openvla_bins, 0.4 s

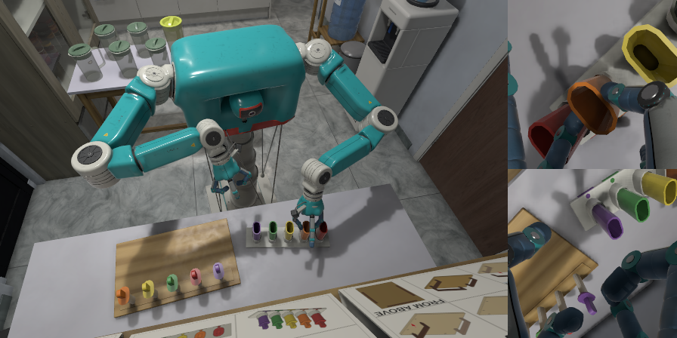R -58 72 851, 28 78 56, 27 49 -83, 57, tips 0 -50 123, 19 0 91, 0 20 123, -19 0 91. L 179 195 909, -3 86 50, -100 -2 -2, 21, tips 0 18 123, 83 0 119, 0 -16 123, -75 0 122. Base. Camera 1732, 0 -57 -82

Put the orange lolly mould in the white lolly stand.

128 128 128 128 128 128 115 128 128 128 128 128 128 128 128 128 128 128 128 128 128 128 128 128 128 41 128 139 133 128 128 128 128 114 136 128 128 128 128 128 128
